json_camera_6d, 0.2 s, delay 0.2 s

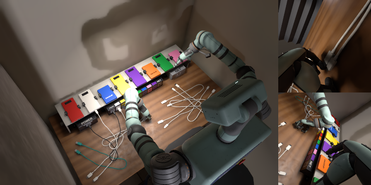R 251 -166 1337, -6 47 88, -94 27 -20, 61, tips 13 -11 103, 13 89 104, 5 37 62. L 47 143 1426, 21 33 92, -69 -62 38, 12, tips 14 -22 90, 15 -55 91, 5 -37 62. Base. Camera 2074, 2 -54 -84
{"right": {"position": [0.251, -0.166, 1.337], "rotation": [0.334, 0.839, -0.430, -0.941, 0.270, -0.204], "gripper": 0.061, "thumb": [0.013, -0.011, 0.103], "index": [0.013, 0.089, 0.104], "middle": [0.005, 0.037, 0.062]}, "left": {"position": [0.047, 0.143, 1.426], "rotation": [-0.696, 0.711, -0.099, -0.687, -0.620, 0.379], "gripper": 0.012, "thumb": [0.014, -0.022, 0.090], "index": [0.015, -0.055, 0.091], "middle": [0.005, -0.037, 0.062]}, "base": [0.000, 0.000, 0.000]}

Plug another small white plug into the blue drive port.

{"right": {"position": [0.251, -0.166, 1.337], "rotation": [0.334, 0.839, -0.430, -0.941, 0.270, -0.204], "gripper": 0.060, "thumb": [0.013, -0.010, 0.103], "index": [0.014, 0.089, 0.104], "middle": [0.005, 0.037, 0.063]}, "left": {"position": [0.030, 0.158, 1.417], "rotation": [-0.696, 0.711, -0.100, -0.687, -0.620, 0.378], "gripper": 0.005, "thumb": [0.014, -0.026, 0.089], "index": [0.015, -0.053, 0.091], "middle": [0.005, -0.037, 0.060]}, "base": [0.000, 0.000, 0.000]}
